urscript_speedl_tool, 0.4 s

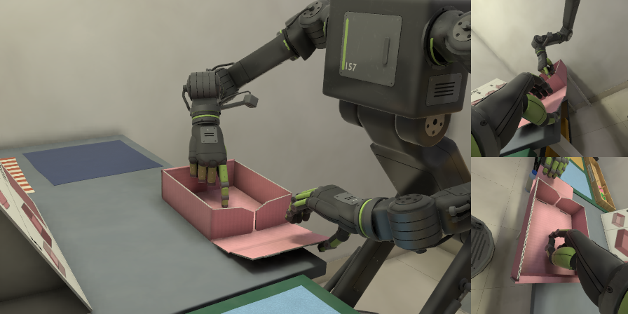R -32 419 1073, -1 99 13, 16 13 -98, 0, tips 33 78 95, 29 110 121, 5 41 64, -10 37 58, -22 37 55. L 150 404 853, -36 81 47, 50 59 -64, 46, tips 15 -16 125, 21 -77 125, 4 -77 125, -12 -78 121, -27 -80 110. Base. Camera 438, 1 31 95, 100 -3 0

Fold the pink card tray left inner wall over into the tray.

speedl(in_tool([0.000, 0.000, 0.000, 0.00, 0.00, 0.00]), a=5) # right
rq_move(254) # right
set_thumb([0.000, 0.000, 0.000]) # right
set_index([0.000, 0.000, 0.000]) # right
set_middle([0.000, 0.000, 0.000]) # right
set_ring([0.000, 0.000, 0.000]) # right
set_little([0.000, 0.000, 0.000]) # right
speedl(in_tool([-0.007, -0.056, -0.038, -0.04, 0.01, 0.00]), a=5) # left
rq_move(134) # left
set_thumb([0.002, -0.002, 0.000]) # left
set_index([0.000, 0.000, 0.000]) # left
set_middle([0.000, 0.000, 0.000]) # left
set_ring([0.000, 0.000, 0.000]) # left
set_little([0.000, 0.000, 0.000]) # left
set_base([0.000, 0.000, 0.000])
